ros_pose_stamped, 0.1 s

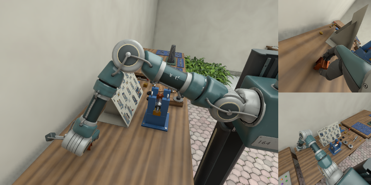R 68 -669 792, -20 -12 -97, -97 -12 22, 24, tips 15 26 124, 23 66 125, 7 66 125, -10 43 56, -22 42 50. Base. Camera 531 -389 1362, -86 -11 -49, -17 98 8
pose: {position: {x: 0.0680, y: -0.6694, z: 0.7922}, orientation: {x: 0.749, y: -0.653, z: -0.038, w: 0.111}}
gripper: {position: 0.0243}
thumb: {thumb_x: 0.0153, thumb_y: 0.0263, thumb_z: 0.1239}
index: {index_x: 0.0235, index_y: 0.0656, index_z: 0.1252}
middle: {middle_x: 0.0068, middle_y: 0.0655, middle_z: 0.1249}
ring: {ring_x: -0.0098, ring_y: 0.0426, ring_z: 0.0556}
little: {little_x: -0.0219, little_y: 0.0416, little_z: 0.0505}
base: {forward: 0.0000, left: 0.0000, turn_left: 0.000}

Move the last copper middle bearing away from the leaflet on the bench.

pose: {position: {x: 0.0684, y: -0.6689, z: 0.7912}, orientation: {x: 0.749, y: -0.653, z: -0.038, w: 0.110}}
gripper: {position: 0.0064}
thumb: {thumb_x: 0.0155, thumb_y: 0.0329, thumb_z: 0.1224}
index: {index_x: 0.0230, index_y: 0.0627, index_z: 0.1252}
middle: {middle_x: 0.0063, middle_y: 0.0625, middle_z: 0.1244}
ring: {ring_x: -0.0099, ring_y: 0.0428, ring_z: 0.0556}
little: {little_x: -0.0215, little_y: 0.0416, little_z: 0.0504}
base: {forward: -0.0001, left: 0.0000, turn_left: 0.000}
